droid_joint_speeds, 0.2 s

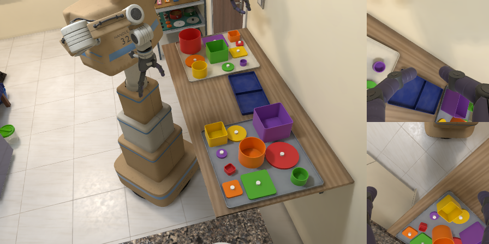R joints 127 27 -103 109 -84 32 80, 352 -207 1242, 0 0 -100, 0 100 0, 126, tips 0 -74 146, 0 74 147. L joints 13 106 -4 126 -58 -15 -63, 415 506 1236, 68 14 -72, 73 -18 66, 28, tips 0 22 146, 0 -22 147. Torso joints 670. Base. Camera 1096 -902 2095, -44 51 -74, 81 57 -9

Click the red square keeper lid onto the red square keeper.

[0.00, 0.00, 0.00, 0.00, 0.00, 0.00, 0.00, 0.00, 0.000, 0.000, 0.000, 0.000, 0.000, 0.000, 0.05, -0.72, -0.18, -0.11, 0.18, -1.42, 1.73, 0.78, 0.000, 0.000, 0.000, 0.000, 0.000, 0.000, 0.000, 0.000, 0.000, 0.00]
